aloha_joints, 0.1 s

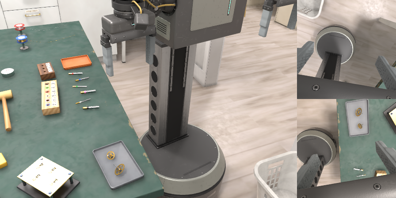R joints -9 137 11 109 -69 42 123, 398 -494 316, 0 0 -100, 6 -100 0, 99. L joints 152 -13 -132 89 -26 60 -155, 454 -50 344, 0 0 -100, 0 -100 0, 110. Torso joints 670. Camera 937 -759 634, -71 41 -57, 50 87 1
[2.655, -0.223, -2.304, 1.555, -0.453, 1.054, -2.704, 1.00, -0.165, 2.387, 0.185, 1.909, -1.196, 0.728, 2.146, 0.90, 0.670]

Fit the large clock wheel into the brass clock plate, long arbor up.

[2.655, -0.224, -2.304, 1.554, -0.453, 1.054, -2.704, 1.00, -0.176, 2.384, 0.158, 1.908, -1.164, 0.712, 1.937, 0.85, 0.670]
